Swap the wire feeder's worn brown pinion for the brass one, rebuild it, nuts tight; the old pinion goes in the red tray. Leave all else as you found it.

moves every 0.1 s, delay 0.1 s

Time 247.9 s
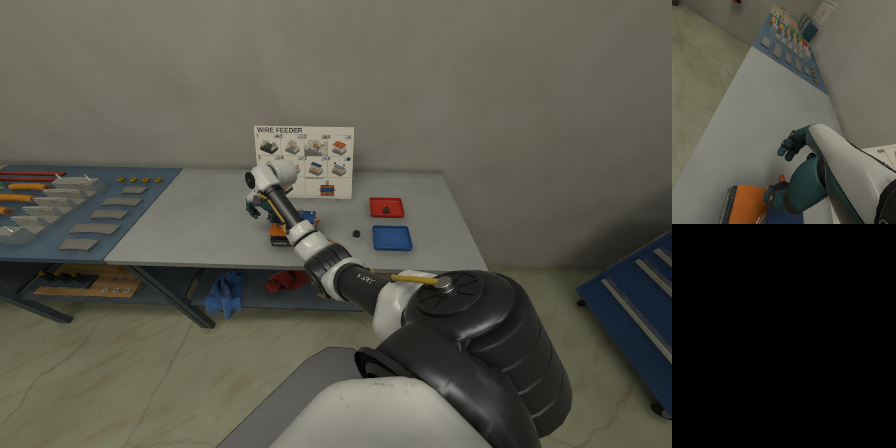C547 R435641390500600500407500537048t518511625i524574625m506575625r490540566l479539559e497608316 E457547

R497498513t495511499
R501498514t492509499
R499499513t490504499
R495498512t491499500
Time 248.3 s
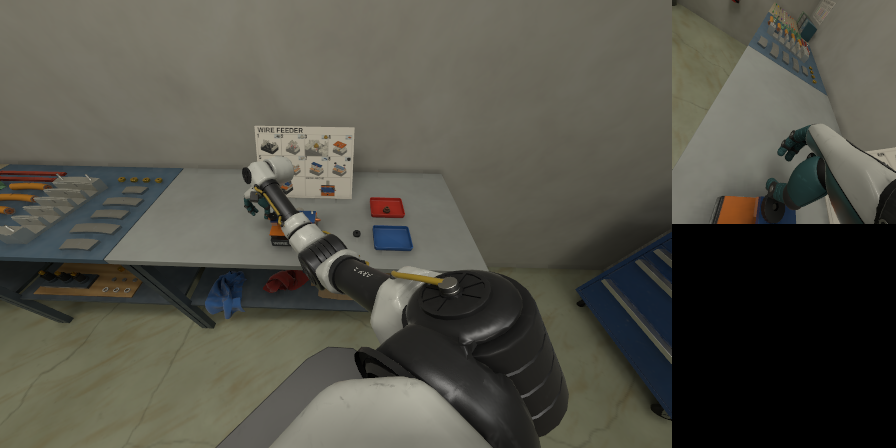C547 R433641394500600500407500537034t520525624i524574625m506575625r490540566l479539559e495603319 E457547

R504497511t497496500
R518497510t502495501
R528498501t503495501
R529498490
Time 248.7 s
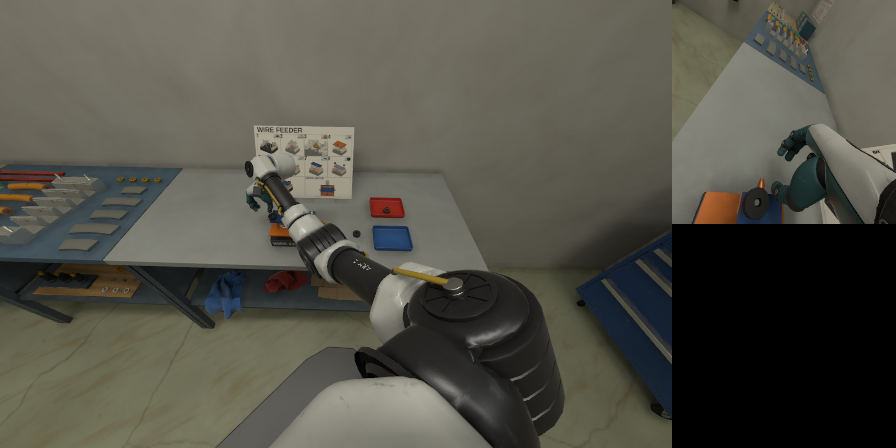C547 R435641399500600500407500537037t513522624i524574625m506575625r490540566l479539559e495599322 E457547

R520498478
R510498471
R502499478
R500499490
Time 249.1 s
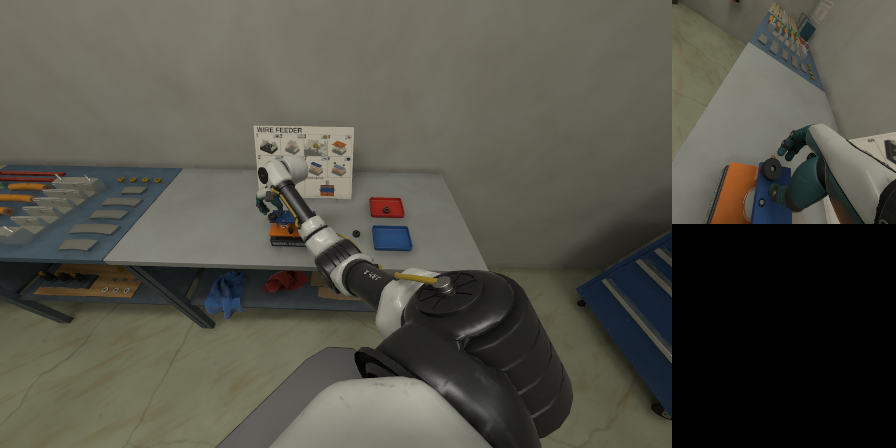C547 R444640392500600500407500537040t515520625i524574625m506575625r490540566l479539559e503610317 E457547

hold
hold
hold
R490498498
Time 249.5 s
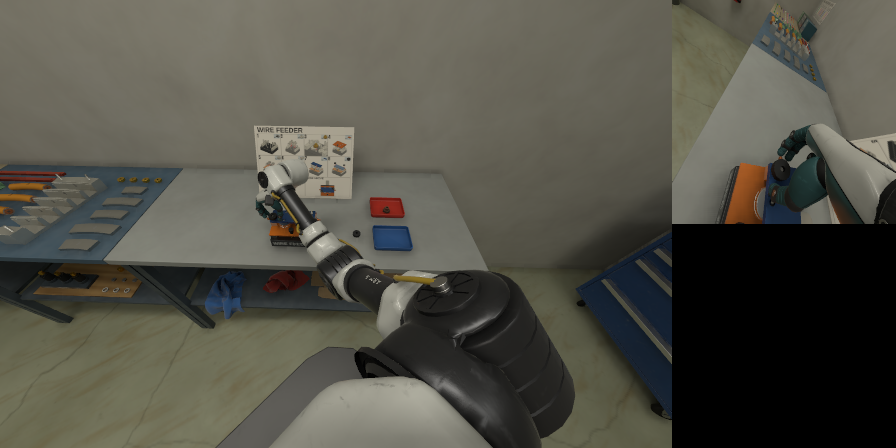C547 R444641390500600500407500537040t515520625i524574625m506575625r490540566l479539559e504611316 E457547

R481498497
R480498496
R485498497
R487498499t502508499
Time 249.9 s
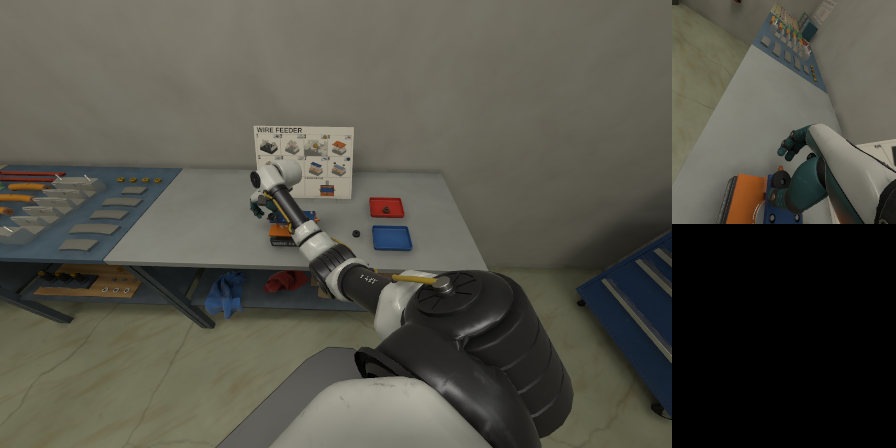C547 R439641390501600500407501537047t513513625i524574625m506575625r490540566l479539559e499609316 E457547

R487498501t501511499
R487498498t500514499
R489497493t497514499
R505497490
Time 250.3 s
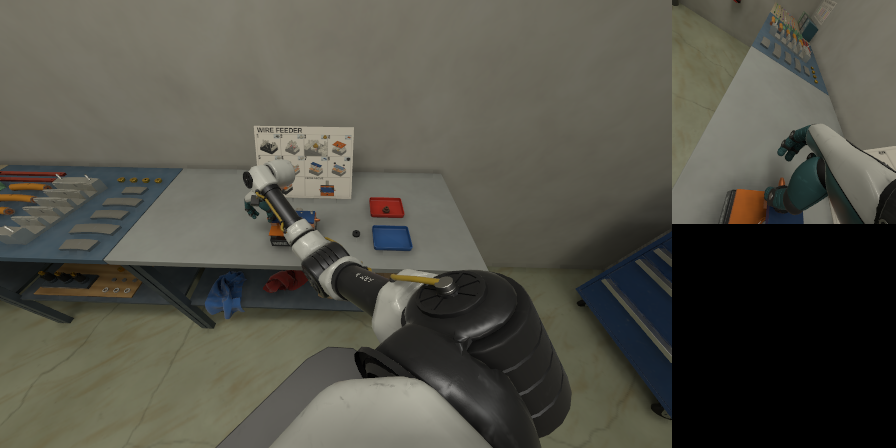C547 R434641390500600500407500537043t518516625i524574625m506575625r490540566l479539559e495607316 E457547

R522498490t499500500
R530498501t500495500
R526498511
R515498511
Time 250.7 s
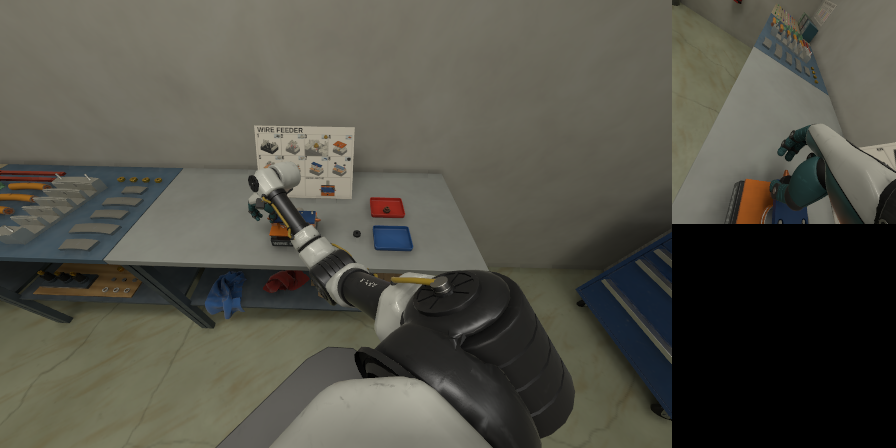C547 R440641387500600500407500537037t515523624i524574625m506575625r490540566l479539559e501612314 E457547

hold
hold
hold
hold
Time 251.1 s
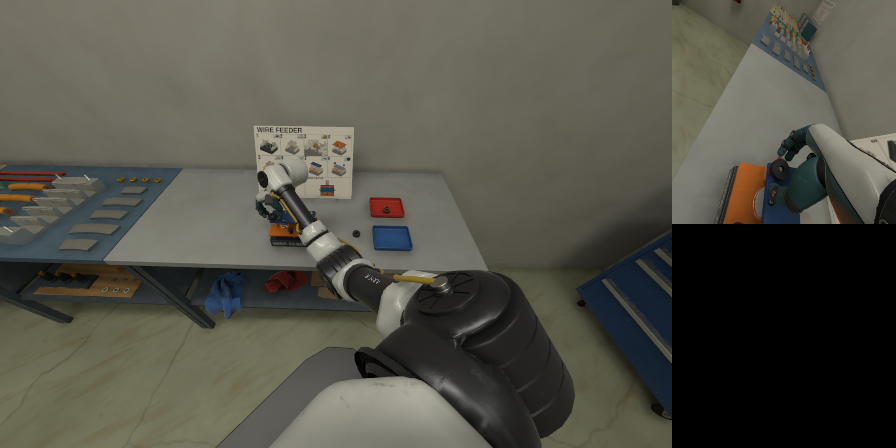C547 R444641390500600500407500537040t515520624i524574625m506575625r490540566l479539559e504611316 E457547

R501498499t500511500i500489500m500488500
hold
Rt500511500i500488500m500488500
Rt500502499i499499499m500499499
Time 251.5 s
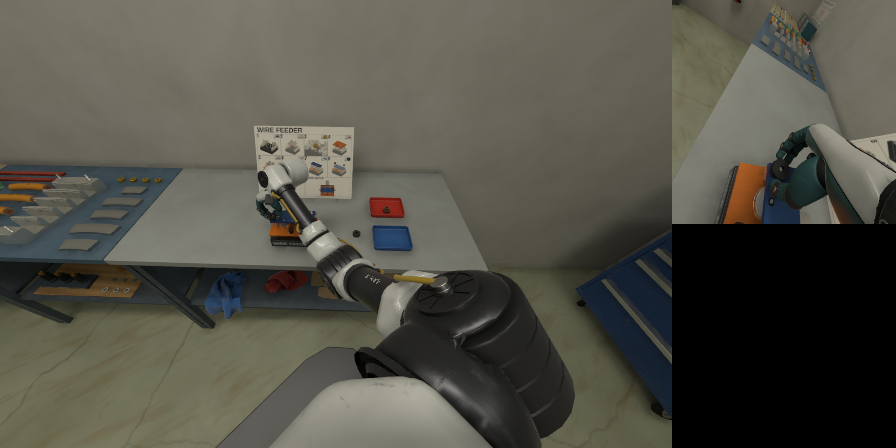C547 R444640390500600500407500537024t515527624i524566625m507566626r490540566l479539559e504611316 E457547

Rt501515495i498494497m499495496r500500498l500500498
Rt503528489i498488495m499489494r500500497
Rt504532487i498485495m499486494r500500497l501500497
Rt504532487i498483495m500485494r500500497
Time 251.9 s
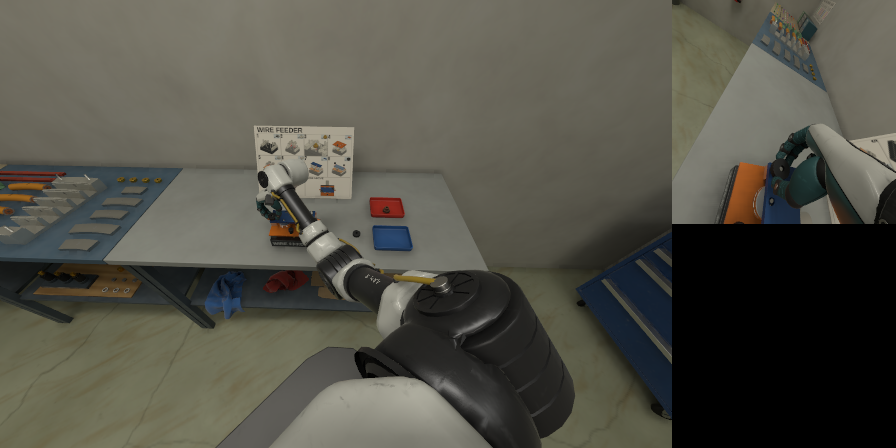C547 R444641390500600500407500537020t515529623i524565625m506564624r490540564l479539558e504611316 E457547

R499497498500504501500r500500497l501501498
R500497498500512501500r500500497l500500498
R500498497500520500500r500500497l500500498
R500498497500525500500
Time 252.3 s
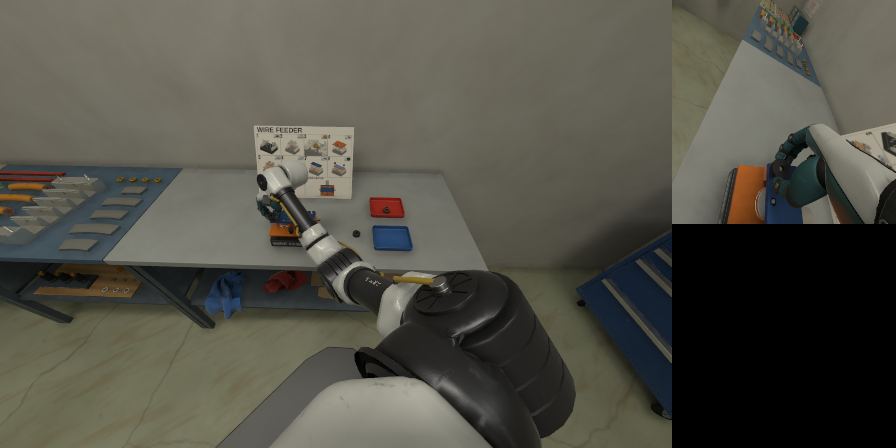C547 R444641390499600500412500547020t514529624i524565625m507564625r490540560l479540555e504612315 E457547

R499498497500529500500r500501497l500501498
R499498497500532500500
R499498498500534499500t508532487l500501498
R499498498500533499500
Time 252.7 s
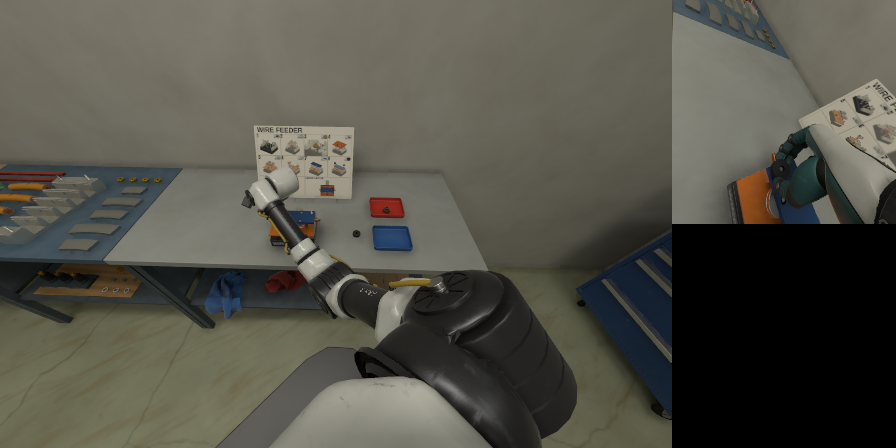C547 R444641390499600500439500579020t512530623i524564625m507564625r490541557l478541552e500616308 E457547

R498498498500533499500r500501499l500501499
R498498498500531500500
R499498498501528500500
R499498499501523500500t509532486r499502499
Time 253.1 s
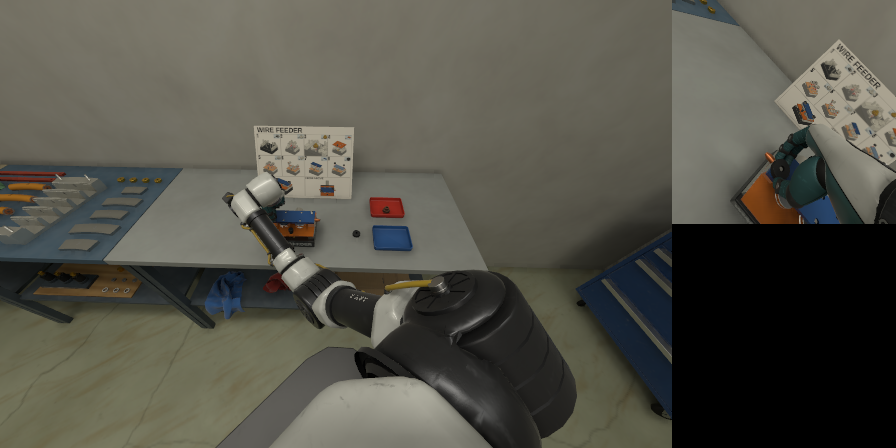C547 R444641390499600500480500598020t512529624i524564625m507564625r490542556l478542551e492615303 E457547

R499497499500520499500
R499497499500520499500
R499498499500520500500
R499497499500520500500t511532486
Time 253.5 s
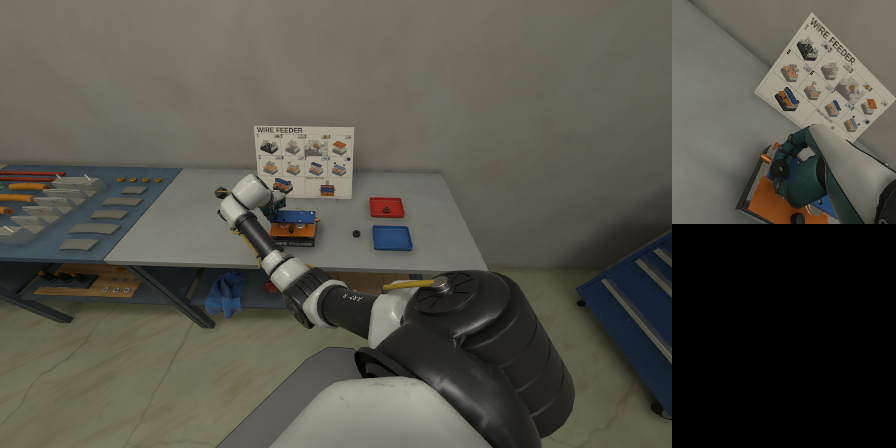C547 R444641390500600500509500600020t512529624i524564625m507564625r490543556l478542551e487612302 E457547

R499497499500520500500
R499498500500520500500
R499497500500517500500
R499497499500513500500
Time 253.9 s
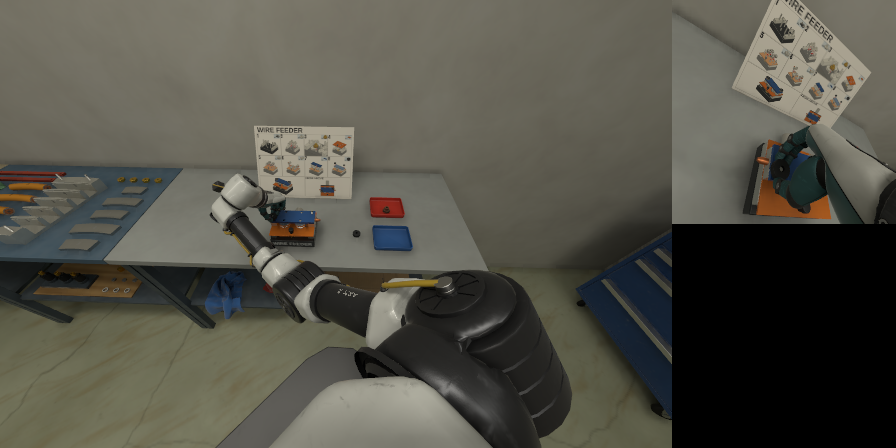C547 R444641391500600500536500593020t512529624i524564625m507564625r490543556l478542551e483608303 E457547

R499497500500509500500t512533486m498484493
R499497500500507500500
R500497499500507500500
R500497499500507500500t514533485i497485494
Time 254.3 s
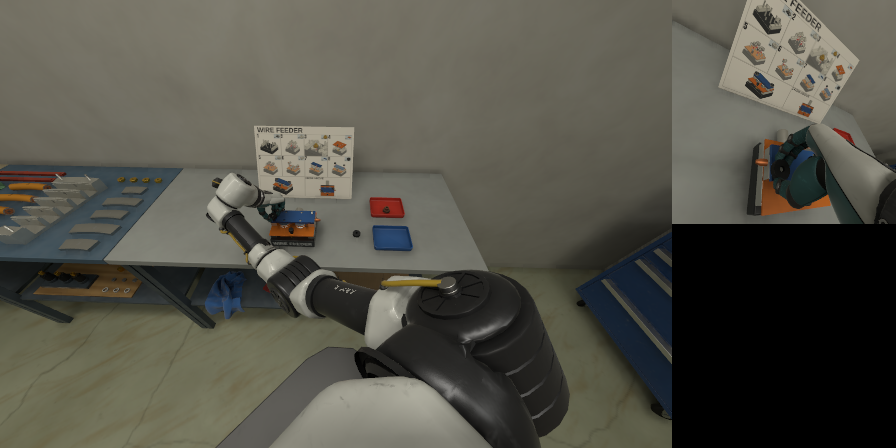C547 R444641391500600500547500588020t511529624i524563625m506564625r490543556l478542551e480605305 E457547

R500497500500507500500
R500497500500507500500
R500497500500507500500
R500497500500508500500
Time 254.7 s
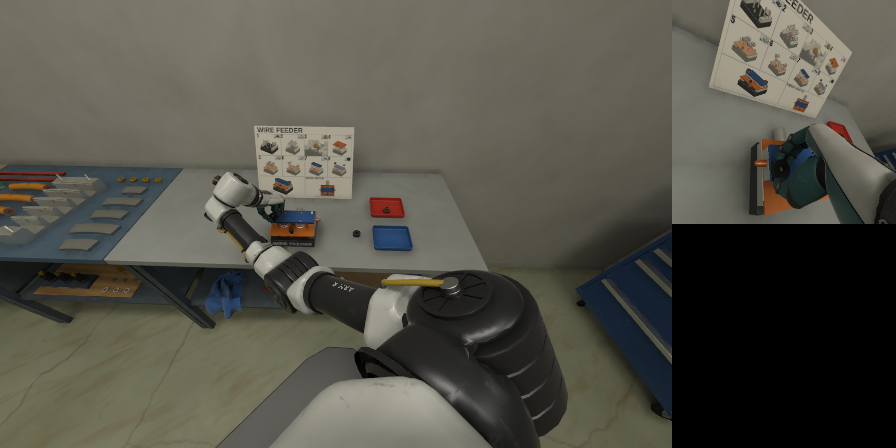C547 R444641391500600500555500584020t512529623i524563625m506564625r490543556l478542551e479603306 E457547

R500497500500508500500
R500498499500497500500t515533485i497484494
hold
hold
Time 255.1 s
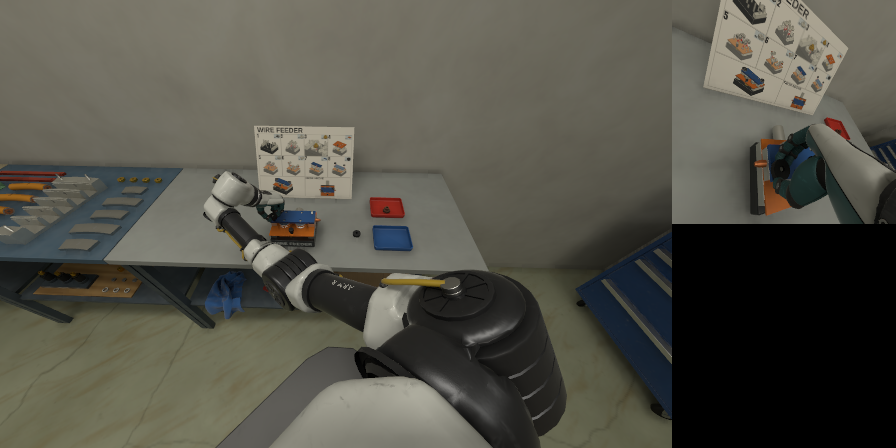C547 R444641390500600500556500583020t513529624i524564625m506564625r490543556l478542551e479602306 E457547

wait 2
Rt509519494i498491497m499491497
R500496499t501502500i500499500m500499500
R500495499t500498500i500502500m500502500
R500494499t501497500i500504500m500504500
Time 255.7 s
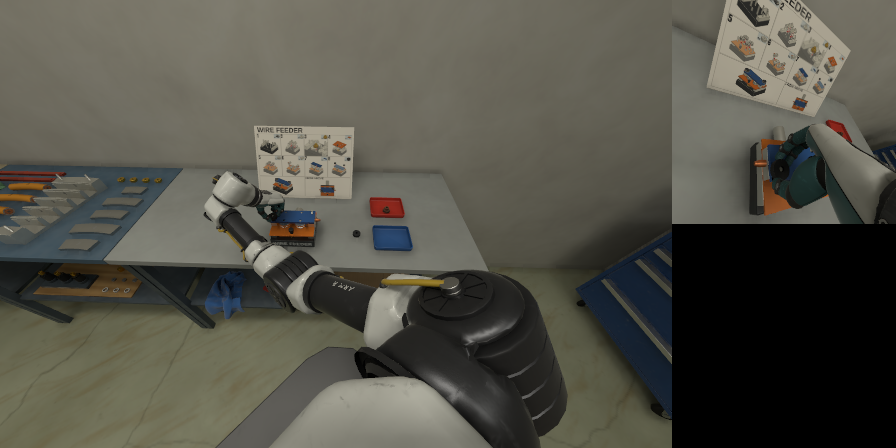C547 R444640390500600500555500583022t512527624i524565625m506565626r490543556l478542551e479603306 E457547

R501489499t502492500i500509500m500508500r500499502l500499501
R505485498500499500500t502492500i500507500r500498504l501498503
R518488498500497500500t502495500r501497505l501497504
R532494498500494500500t501499500r500499506l501499505
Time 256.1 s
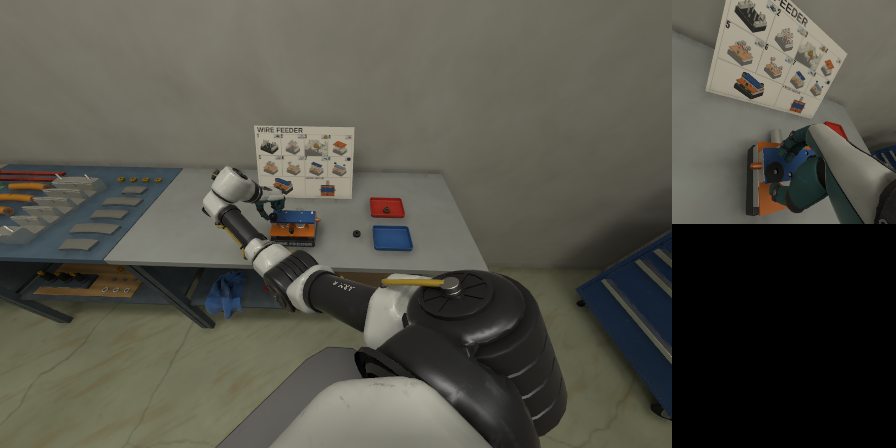C547 R445636390499600500554500584038t514520624i524573625m506573626r490541559l478540553e479603306 E457547

R548498498500491500500
R559498498500488500500r500500504l500500503
R564499498500487499500t500501500r500500502
R565499498500486499500r500500502l500500502
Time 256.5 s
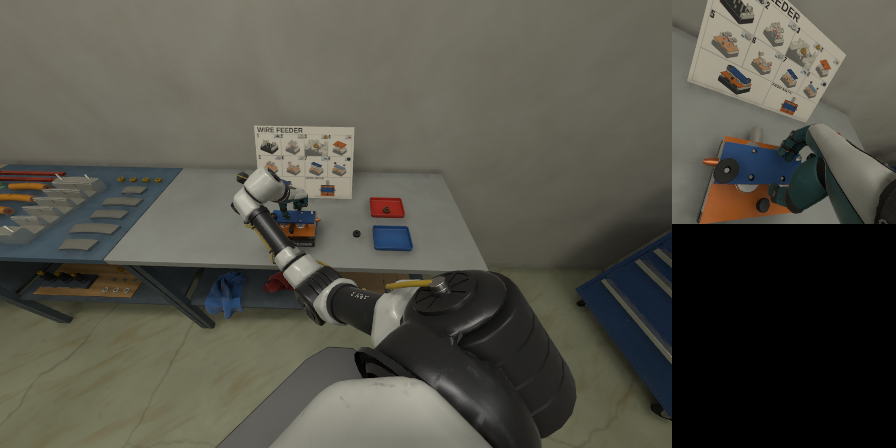C547 R466636390499600500542500591039t515520624i524573625m506573626r490540564l478539558e493615304 E457547

R565502498500487500500
R564508498500487500500
R563522498500487500500
R562534497500487500500
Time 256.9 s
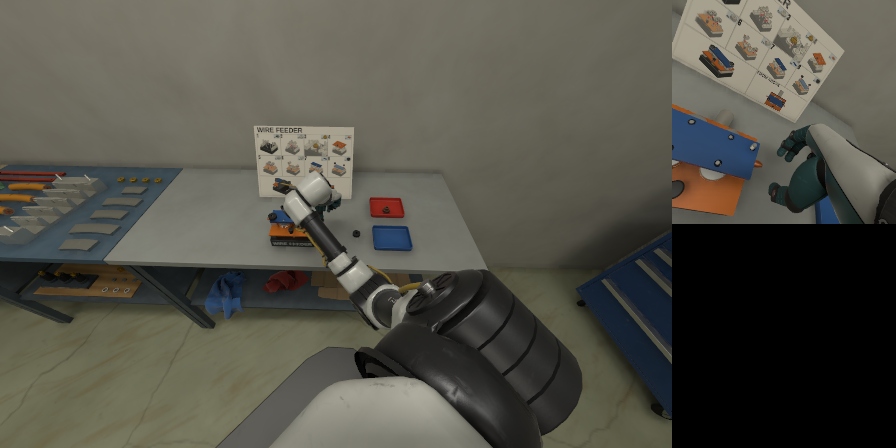C547 R493639390500600500524500597038t515520624i524573625m506573626r490541566l478539560e523624305 E457547

R559539497500488500500
R551535498500489500500
R536524498500492500500
R522513498500495500500
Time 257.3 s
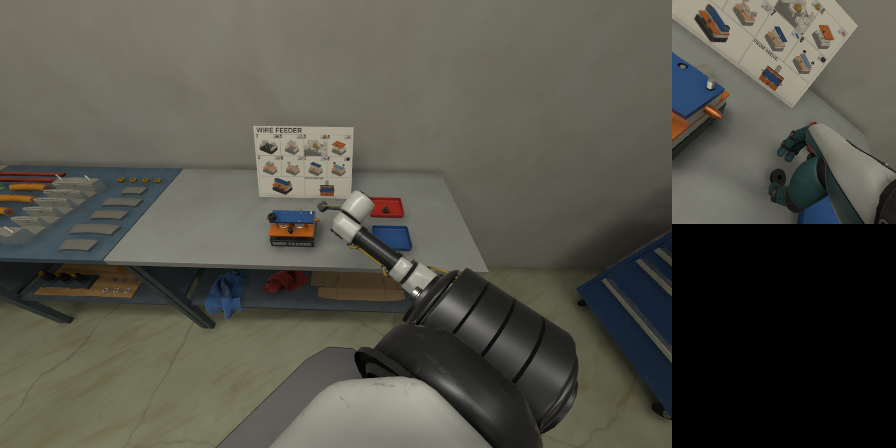C547 R515655390500600500507500600038t515520624i524573625m506573626r490541566l478539560e560619302 E457547

R510505499
hold
hold
hold
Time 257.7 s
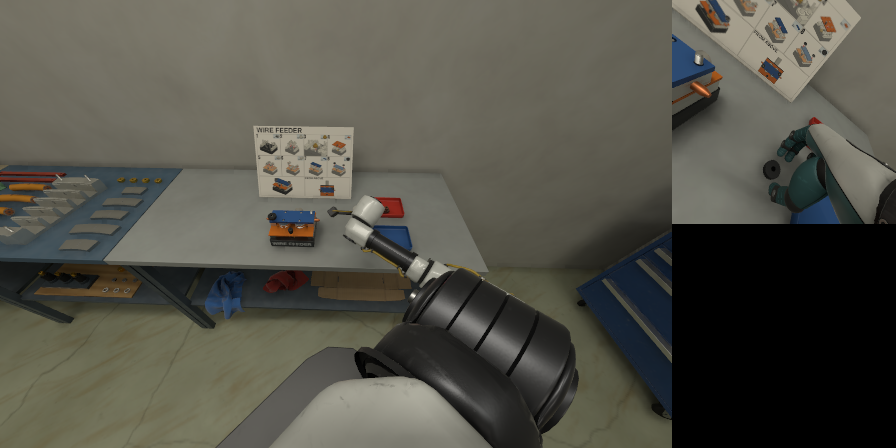C547 R520657389500600500504500600038t515520624i524573625m506573626r490541566l478539560e570614301 E457547

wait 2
R499499500
hold
R498499500
hold
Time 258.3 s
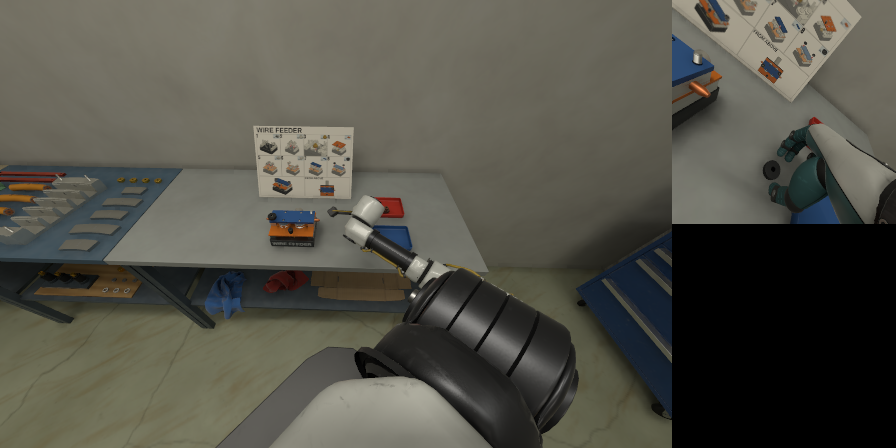C547 R520657390500600500504500600038t515520624i524573625m506573626r490541566l478539560e569614301 E457547

hold
hold
R499502501
R499507502500499500500
R499512502
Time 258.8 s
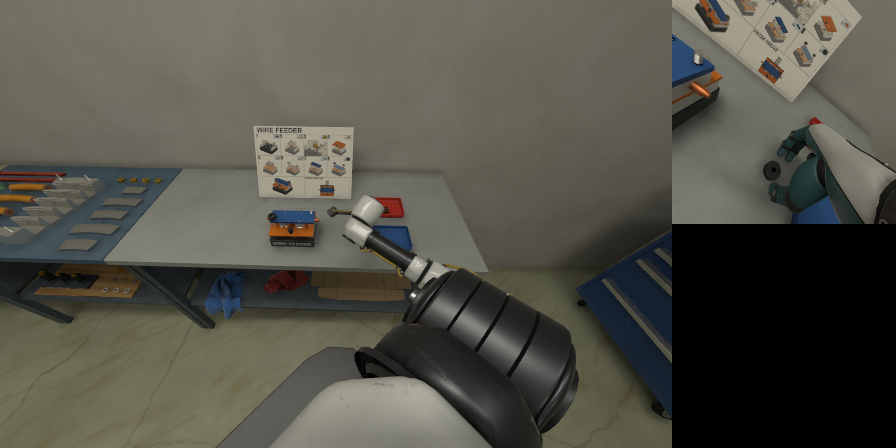C547 R519658390500600500504500600038t515520624i524573625m506573626r490541566l478539560e568615301 E457547

R500514501
R500512500
R499507499501500500500
hold
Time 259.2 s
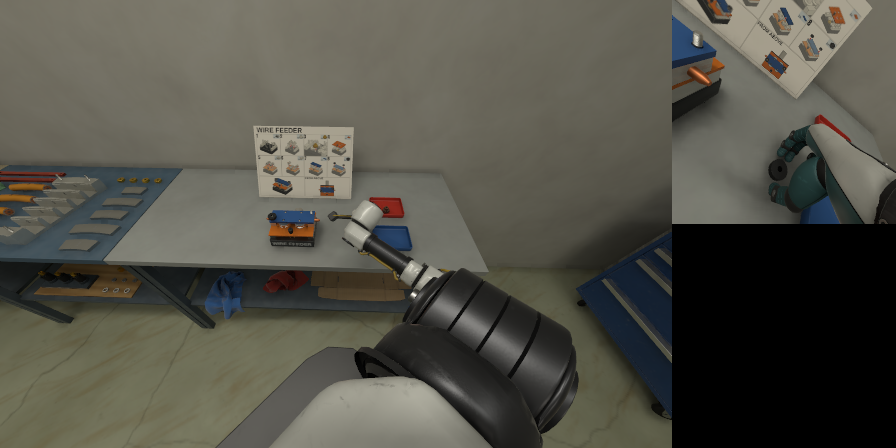C547 R520664391500600500503500600038t515520624i524573625m506573626r490541566l478539560e566618300 E457547

hold
hold
R499499499t500511500i499489500m500488499
hold
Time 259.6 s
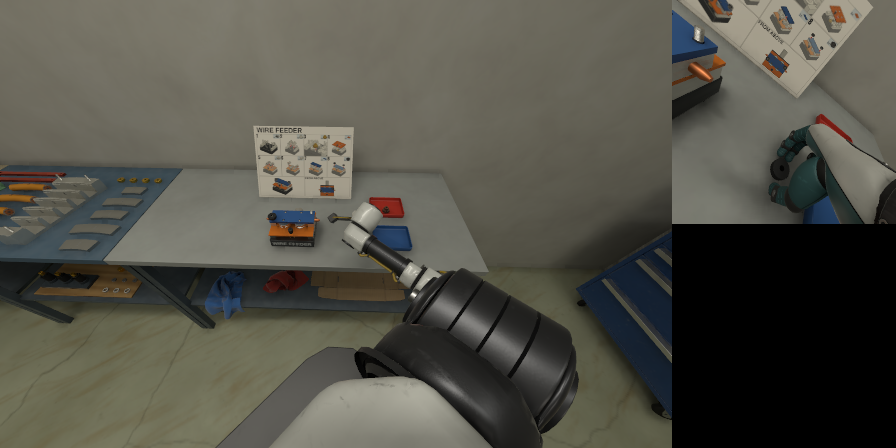C547 R519664391500600500503500600037t515521624i524573625m506573626r490541566l478539560e565618299 E457547

Rt500511500i500490500m500492500
Rt500500499i500500499m500501500
Rt501508497i499497498m500497498r500500499l501500499
Rt502517494i498493497m500492496r500500497l501500497
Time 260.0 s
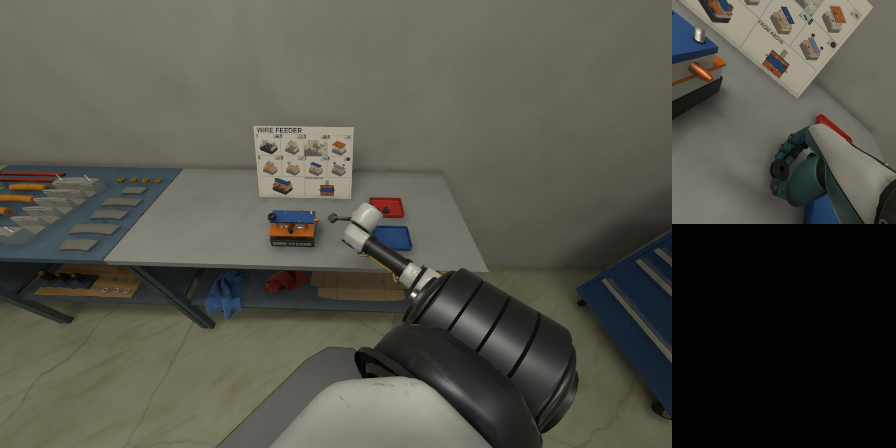C547 R519665391500600500503500600024t515526624i524566625m506565626r490541566l478539560e565618299 E457547

Rt502522493i498489497m500490496
Rt502520494r500500497l501500497
R498494500500499500500r500500497
R495485500500496500500i499489497l500500498
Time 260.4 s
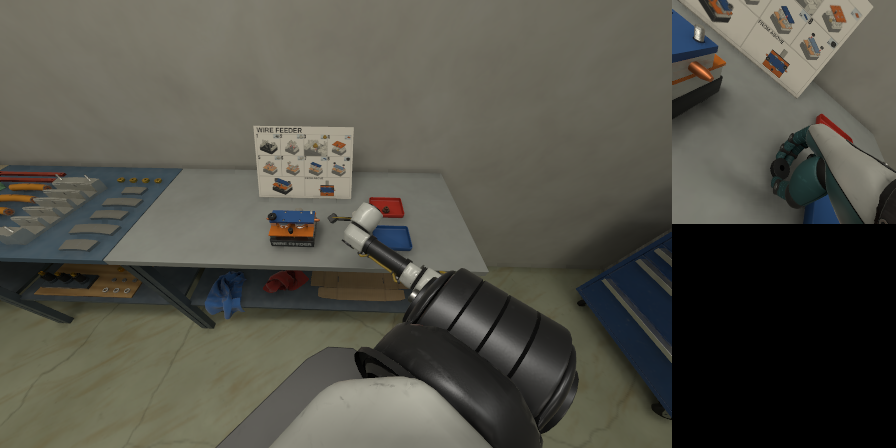C547 R519665390500600500503500600021t515529623i523565625m507564625r490541562l479539556e565618299 E457547

R486473502500489500500r500500497l500500498
R474461503500479500500
R462452506500469500500r500501497l500501498
R454449507500462500500
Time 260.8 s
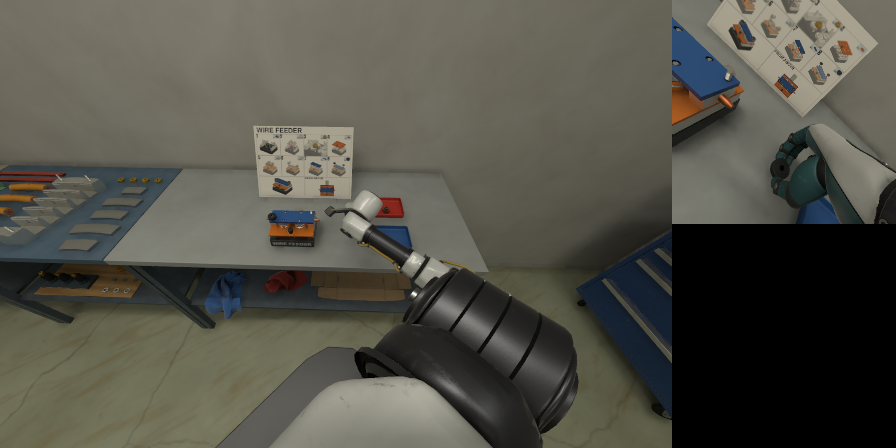C547 R512652392500600500481500598021t515529624i524565625m507564625r490540559l479539554e567615303 E457547

R450454508500459500500
R449462508500458500500r500501498l500501499
R451476507500460500500
R454489507500462500500
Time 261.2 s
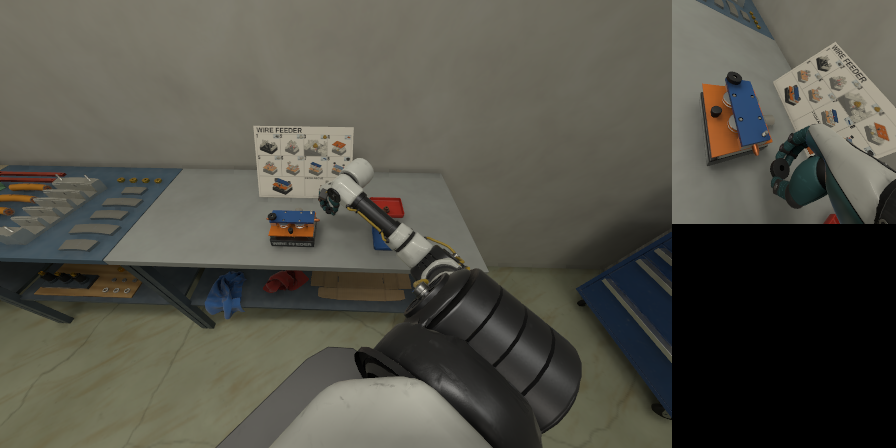C547 R492636395500600500430500571021t515529624i524565625m507564625r490542557l478541552e557611315 E457547

R462499505500469500500
R474504502501479501500
R486504500501488501500
hold
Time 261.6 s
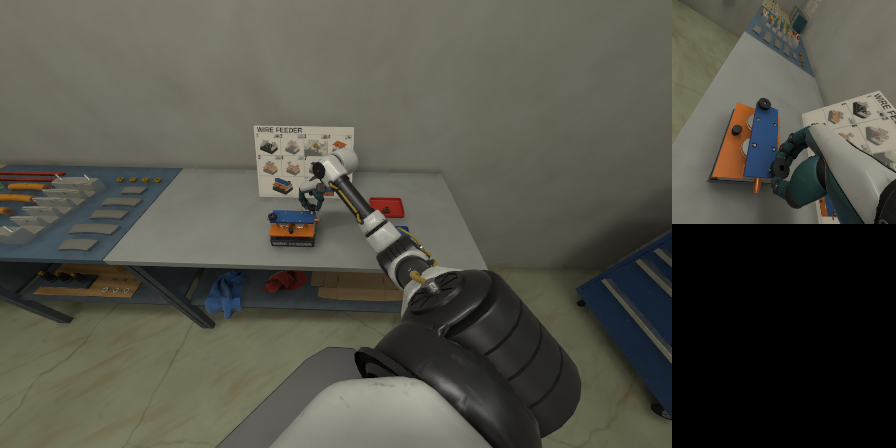C547 R479636397500600500408500539021t515529624i524565625m507564625r490542556l478541552e539610322 E457547

hold
hold
hold
R499499499
